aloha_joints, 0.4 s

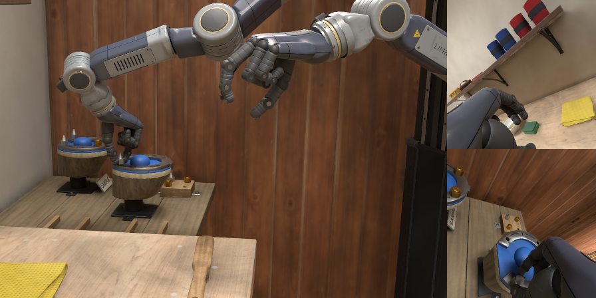R joints 7 55 48 21 -67 -97 136, 482 -408 143, 0 0 -100, -91 -41 0, 4, tips 15 34 124, 16 61 125, 6 45 63, -10 43 56, -22 42 51. L joints -13 -14 10 130 5 -49 -1, 453 169 361, 50 -7 -87, -86 7 -50, 36, tips 15 -21 125, 24 -72 125, 6 -72 125, -10 -40 66, -21 -39 59. Torso joints 819. Base. Camera 847 976 501, -40 -89 -23, -91 41 2
[-0.228, -0.238, 0.182, 2.264, 0.092, -0.858, -0.010, 0.37, 0.015, -0.021, 0.125, 0.024, -0.072, 0.125, 0.006, -0.072, 0.125, -0.010, -0.040, 0.066, -0.021, -0.039, 0.059, 0.116, 0.962, 0.839, 0.369, -1.165, -1.689, 2.372, 0.04, 0.015, 0.034, 0.124, 0.016, 0.061, 0.125, 0.006, 0.045, 0.063, -0.010, 0.043, 0.056, -0.022, 0.042, 0.051, 0.819, 0.000, 0.000, 0.000]

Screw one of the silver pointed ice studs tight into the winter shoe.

[-0.228, -0.238, 0.181, 2.265, 0.091, -0.858, -0.009, 0.37, 0.015, -0.021, 0.125, 0.024, -0.072, 0.125, 0.006, -0.072, 0.125, -0.010, -0.040, 0.065, -0.021, -0.039, 0.059, -0.167, 0.677, 0.792, 0.899, -1.116, -1.489, 1.696, 0.11, 0.015, 0.030, 0.124, 0.015, 0.065, 0.125, 0.006, 0.045, 0.063, -0.010, 0.042, 0.056, -0.021, 0.041, 0.051, 0.819, 0.000, 0.000, 0.000]
